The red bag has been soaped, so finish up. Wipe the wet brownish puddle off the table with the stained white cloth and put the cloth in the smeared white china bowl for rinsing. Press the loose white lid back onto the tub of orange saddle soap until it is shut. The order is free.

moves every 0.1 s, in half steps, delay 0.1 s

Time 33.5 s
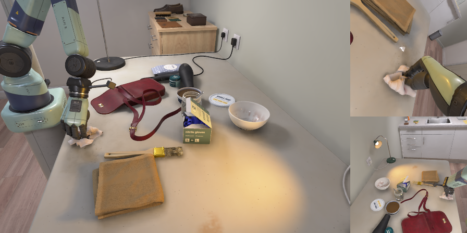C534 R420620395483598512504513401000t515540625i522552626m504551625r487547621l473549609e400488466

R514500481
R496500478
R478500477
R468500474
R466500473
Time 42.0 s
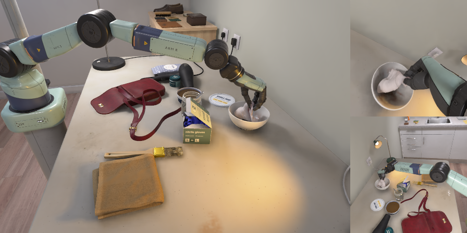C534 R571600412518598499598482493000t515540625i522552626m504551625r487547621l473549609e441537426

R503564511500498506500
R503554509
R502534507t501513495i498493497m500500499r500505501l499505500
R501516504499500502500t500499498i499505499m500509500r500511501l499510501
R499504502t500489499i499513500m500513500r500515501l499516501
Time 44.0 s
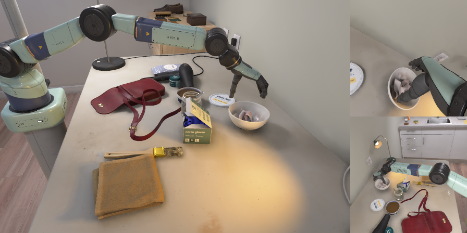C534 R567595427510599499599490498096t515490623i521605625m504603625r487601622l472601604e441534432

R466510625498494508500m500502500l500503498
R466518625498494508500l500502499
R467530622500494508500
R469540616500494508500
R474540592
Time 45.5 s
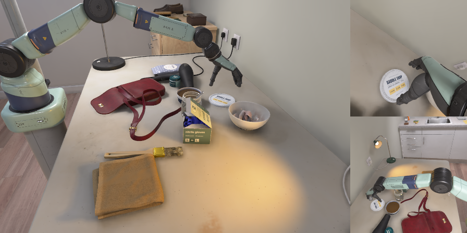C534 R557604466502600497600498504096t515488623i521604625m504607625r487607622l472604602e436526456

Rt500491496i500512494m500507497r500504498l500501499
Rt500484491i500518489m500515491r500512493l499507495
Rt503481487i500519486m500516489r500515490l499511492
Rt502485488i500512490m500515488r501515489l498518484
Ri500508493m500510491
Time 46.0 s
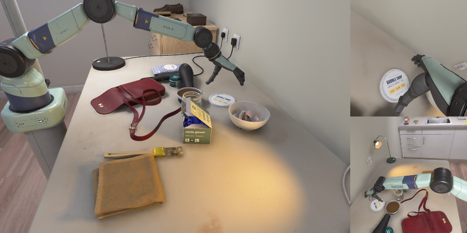C534 R557604466502600497600498504096t516469612i521624612m504622615r487620614l471612597e436526456

Rt498497496r500509493l499508492
hold
R500502500t499503502i500495504m500497503r500498502l500500499
R500522500t500504505m500496505r500495504l500499501
R498548499t500504505m500495505
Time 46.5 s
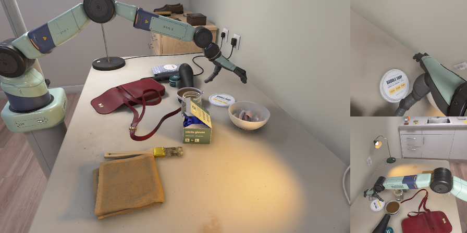C534 R557604466503600497600498504096t515465608i521627610m504628610r488628608l471621588e436526456

R496574499t500501501m500499500
R496584501t500505502i500496502m500498500
R498576499t500501500i500499500m500499500
R498562499t500504502i500498501m500497502
R498548499t500507504i500497502m500497502
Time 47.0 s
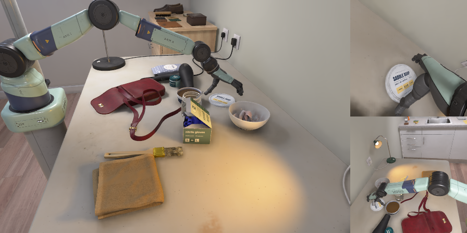C534 R556619466502600497600498504096t515470612i521622612m504624613r488625610l470621588e439531456

R500542500t500510506i500495503m500496502
R500528500
R500514500t500493497i500504498m500503499
Rt500492495i500506497
Rt500492495
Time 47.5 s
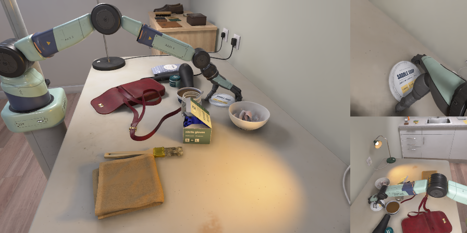C534 R556625466502600497600498504096t515473614i521621614m504622614r488625610l470621588e440535456

Rt500495496
Rt500497498
R500496500t500498499
R500490500
R500488500t500501501
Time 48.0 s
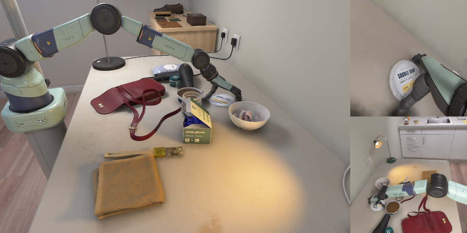C534 R556625466502600497600498504096t515466610i521624612m504624614r488625610l470621588e440535456

Rt500502502
Rt500502502
Rt500503502i500496503m500496503r500496503l501498502
Rt500510506i500488509m500488509r500488509l501491509
Rt500513507i500488508
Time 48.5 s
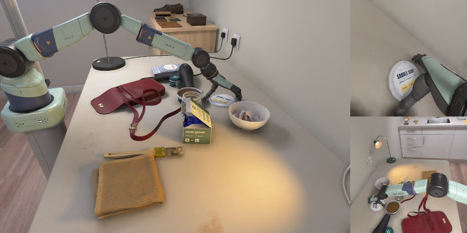C534 R556624466502600497600498504096t515469612i521622614m504622616r488622612l471619590e440534456

Ri500493504m500494504r500494504l501495504
Rt500506503i500497501m500496501r500497501l501496503
Rt500499500i500498501r500494503l500494505
Rt500495497i500496502m500497501
hold
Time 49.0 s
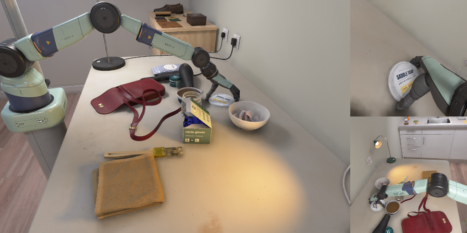C534 R556624466503600497600497504096t515477618i521613620m504614621r488610620l472607601e440534456

Rt500501500i500494503m500494503r500495501l500497502
Rt500503501i500498501m500496501r500504498l500504497
Ri500497501m500494502r500497501l501500500
Rt500502501i500496502m500494502r500496501l500497502
Rt500501500i500495502
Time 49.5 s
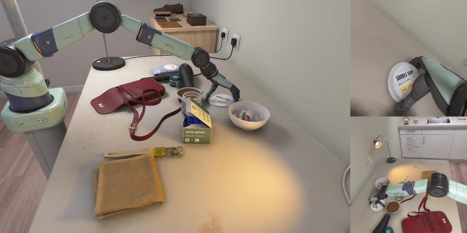C534 R556624466503600497600497504096t515477617i521610622m504612622r488607621l473605602e440534456

R498494499r500499500
R498480499r500499500
R498456499
R500430500501500498500t499502501m501500500r500498501
R486412498
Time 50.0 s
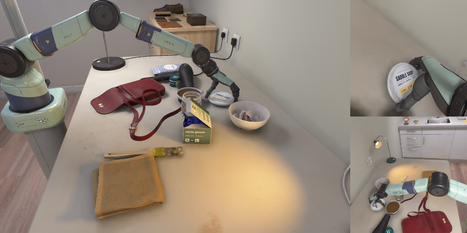C534 R556619466503600497600497504096t515475616i521608623m504609624r488605621l472602604e439532456

R468404496503500497500
R439412494
R414428493503500497500
R396444491t500503502i500498501m499498501r500501500
R390450489501500496500
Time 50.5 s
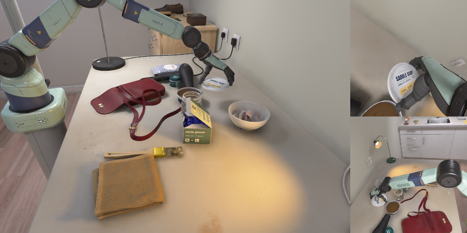C534 R545601465506600499600494504096t515476616i521608623m505610624r488605622l472602604e429513455

R390454489
R394454491501498496500
R411462491
R431472493
R459484496
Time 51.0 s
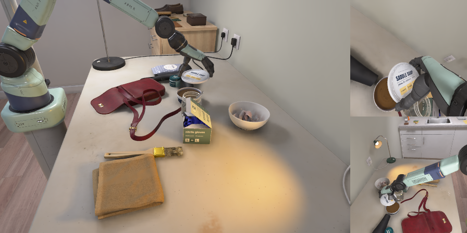C534 R522591463509600500600491505096t515477617i521609623m504610624r488606622l472602604e411492453

hold
R496498499
Rt499502500i499497501m501497500
R500500500
R500502500
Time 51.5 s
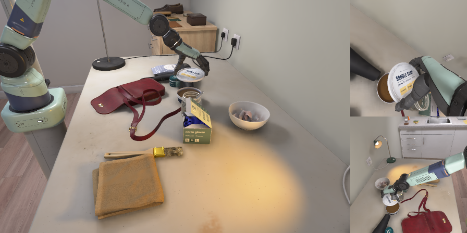C534 R519589463508600500600492505096t515476616i521609623m504609624r488606622l472602604e406489452

R499516502
R498538506498500501500
R497564510493500504500
R498584512490500505500
R499584510490500505500
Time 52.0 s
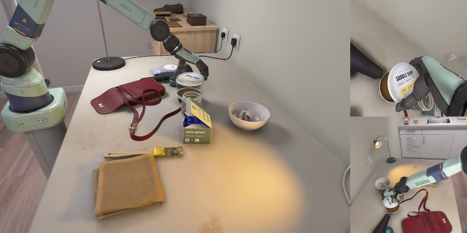C534 R518597464507600498600493505096t515476616i521608623m504609624r488606622l472602604e409491455

R500572508491500503500
R498550506
R499536504498500501500
R500528500
R500524500
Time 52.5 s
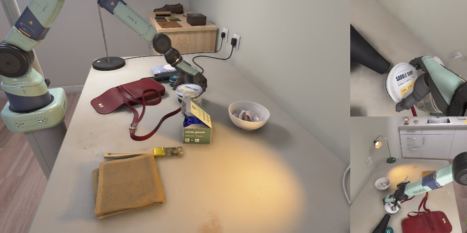C534 R518610465504600493600496505096t515476616i521608623m504609624r488606622l472602604e415498462

R500516500
hold
R500504500
hold
hold
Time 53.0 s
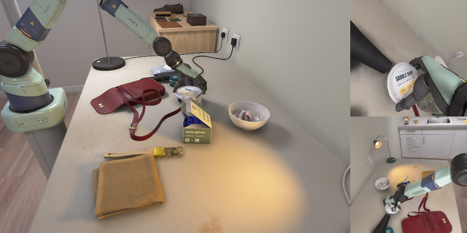C534 R518612465504600493600496505096t514476616i521608623m504609624r488606622l472602604e416499462

hold
hold
hold
Ri500499500m500499500
Rt500501500i500499500m500499500
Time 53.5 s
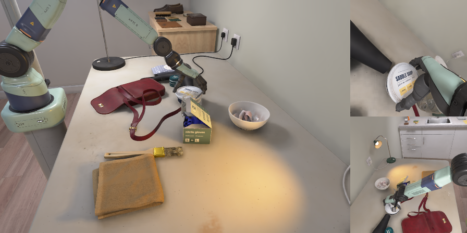C534 R518612465504600493600496505096t514476616i521608623m504609624r488606622l472602604e416499462

Rt500498499i500502499m500502499r500502499l500501499
Rt500496498i500504498m500504498r500504498l500503498
Rt500494496i500510494m500508494r500510495l500507495
Rt501496497i500511492m500511493r500510494l500514490
Rt501499500i500508495m500508495r500509494
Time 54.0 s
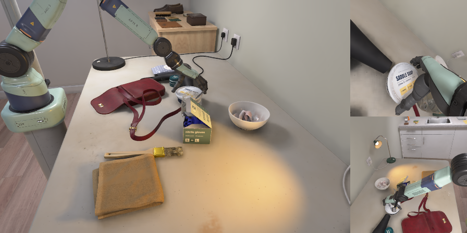C534 R518613465504600493600496505096t514471613i521615619m504615619r488613618l472604602e416500462

Rt501503502r500507495
Rl500504496
Rl499504496
hold
hold
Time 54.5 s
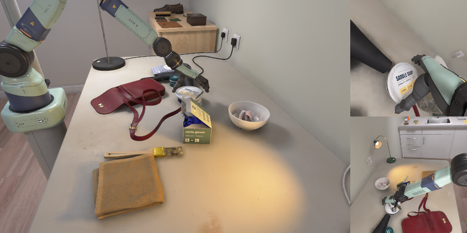C534 R518613465504600493600496505096t515473614i521621615m504621616r487622612l473614595e416500462

R500478500501500498500
R498458499502500494500
R495452496505500485500
R492462493508498475500
R488474492510498467500
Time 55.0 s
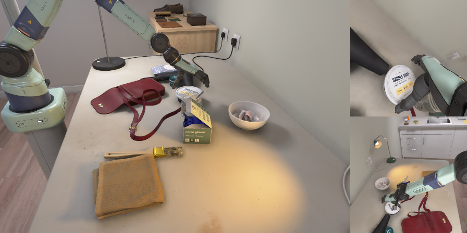C534 R518607465510599494599490505096t515474614i521621615m504621616r487622612l472615594e413497461

R488478492511498466500l499503497
R489482495509500471500
R491486495506500479500
R494492498504500487500
hold
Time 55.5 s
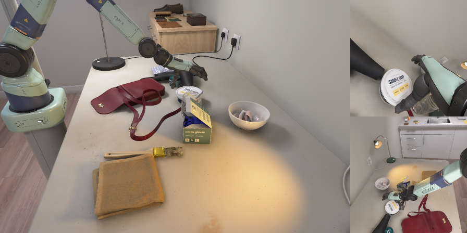C534 R516602464531595501595469505096t515474614i521621615m504621616r487622612l472615594e409492459

hold
hold
Ri500500499
Rt516510505i501504497m500503500r500501500
Rt547537504i503512492m500508499r499505498
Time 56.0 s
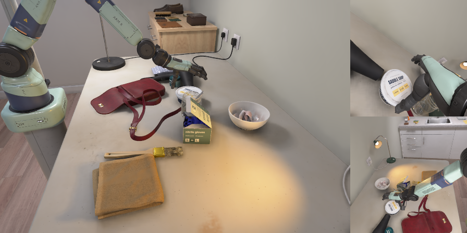C534 R516602464533595501594467505096t516474614i521621615m504621616r487622612l472615594e409492458

Rt562568490i504513491m500522494r498509496l496503497
Rt546589469i504516487m500527488r496517490l492506494
Rt503591458i503512489m500519490r496517488l490507493
Rt477565467l492505494
Rt479531484i501502498m500503497r499503497
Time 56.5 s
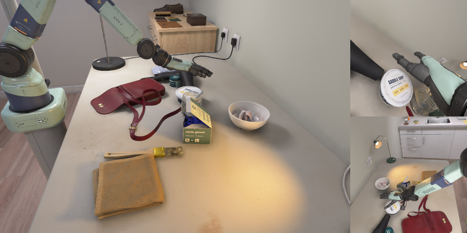C534 R516602464533595501594467505048t580584582i526642598m504651605r483642600l464620589e409492458

Rt490505500i497490511m500494505r500498502l498502497
Rt495487511i491461527m499458521r501479515l499494505
Rt487472515i491430529m500411508r504427515l505458518
Rt475462509i495423515m502406469r506404479l514425500
Rt465458495i499449502m503441450r506427454l515431470
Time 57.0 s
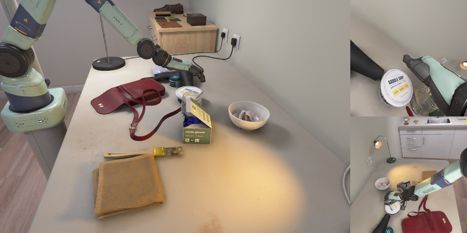C534 R516602464533595501594467505000t553581588i517590628m503581622r486590619l466594603e409492458

Rt475471493i500477497m502481464r503472455l504461460
Rt486484494i500491498l505492474
Rt495497497m500499496r500500492l503500489
R500502500t499498499i500496499
R501520498t497498499l501500497
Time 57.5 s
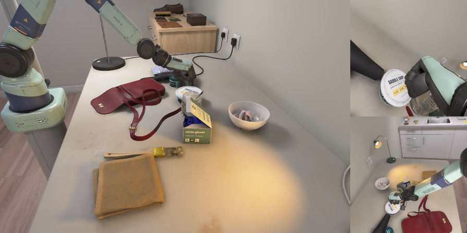C534 R516602464533595501594467505000t523546581i517551625m506544575r490540567l477539561e409492458

R501540498t498498499i500498499
R500548500t498499499
R500544500
R500536500
R500532500i500502501
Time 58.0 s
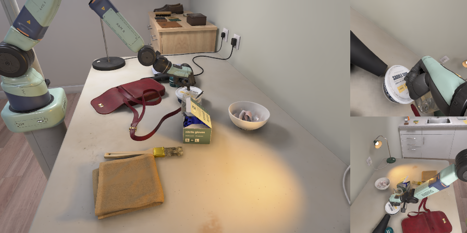C534 R516610463533595501594467505000t521544580i518546624m506543574r490540566l478539559e413496459

R500530500
R498540499i500502501
R498548501i499503501
R496556501
R494558500
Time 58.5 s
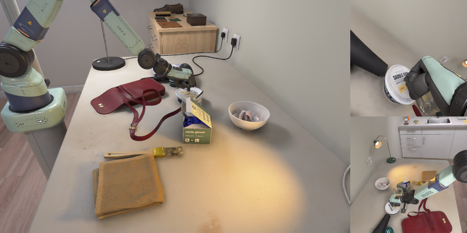C534 R517611463535594502593465504000t521544580i518543623m506543574r490540566l478539559e415497459

hold
Ri499506502
Ri499507502
Ri499506502
R496554501
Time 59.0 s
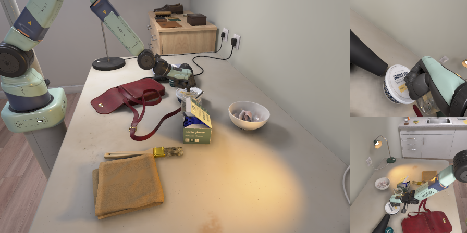C534 R517611463536593503593464504000t521543581i518544623m506543574r490540566l478539559e415497459

R496540501i499507502
R496522501
R496504501i499507502
R498482499i499507502
R500452500i499508502
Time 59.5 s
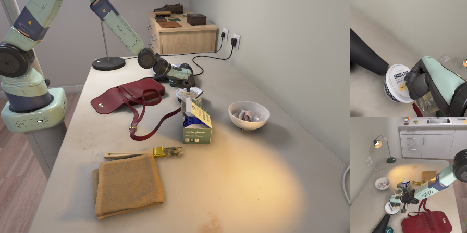C534 R516611463533594502594467504000t521543580i517546624m506543574r490540566l478539559e414497459

R498420499
R484402499i500502501
R466396496i500499500
R452398494
R444406491
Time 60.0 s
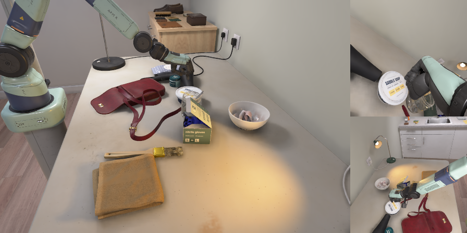C534 R513593463533594501594467505000t521544580i517549625m506543574r490540566l478539559e404488457

R450426493
R462446495
R478470497
hold
hold
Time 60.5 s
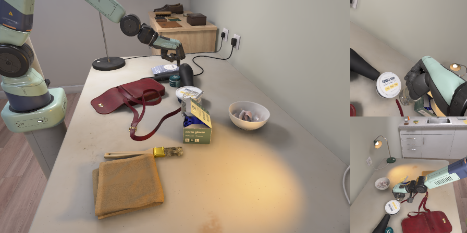C534 R504579462533594501594467505000t521544580i517548625m506543574r490540566l478539559e388479454

hold
hold
Rt500500507i499509502m500500504r500500501
Rt498493528i499521504m499504521r500498513l501498506
Rt496469542i500542503m498525542r499510538l500500526
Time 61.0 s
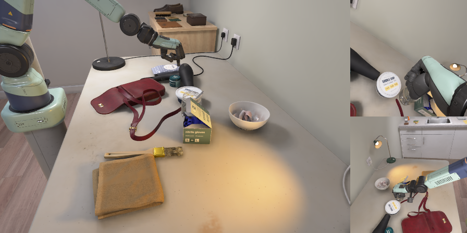C534 R504579462533595501594467505000t521544585i517551626m506543577r490540567l478539560e388479454

Rt495447533i504550498m498548543r497546553l497525546
Rt496453514i502533497m499556527r498565539l491558538
Rt499475501i503514498r499554514l495559516
Rt500491498i502509497m500518500r500525500l498540495
Rt500496499m500506499r500509498l502513495
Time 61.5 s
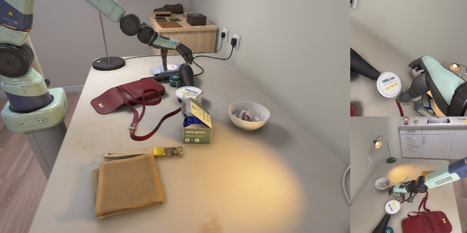C534 R504579462533595501594467505096t515491624i520600626m504602626r488602622l471594607e388479454

Rl500507496
Ri500501500l500503498
hold
hold
hold
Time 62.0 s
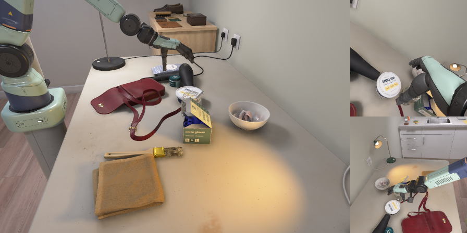C534 R504579462533595501594467505096t515488623i521606624m504606625r487607621l473602604e388479454

hold
hold
hold
hold
hold
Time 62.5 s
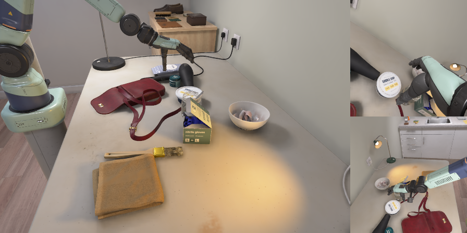C534 R504579462533595501594467505096t515488623i521605624m504606625r487607621l473602604e388479454

hold
hold
hold
hold
hold
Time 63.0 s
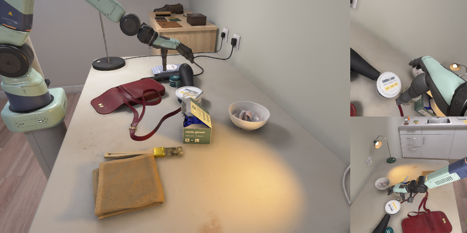C534 R504579462533595501594467505096t515488623i521605624m504606625r487607621l473602604e388479454

done
